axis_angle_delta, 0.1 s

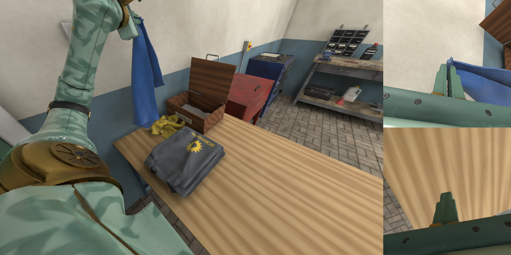R 358 -274 975, 26 2 -96, 96 -1 26, 0. L 428 590 1393, 77 63 -9, 9 -25 -96, 4. Base. Head 42 40. Camera 127 57 1391, 57 51 -64, 67 -74 0

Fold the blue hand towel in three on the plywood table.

right position: 0.0 0.0 0.0
left position: 0.2 -0.2 0.2; rotation: 0.29 0.16 -0.94 1.3; gripper: 0.3
base: 0.0 0.0 0.0
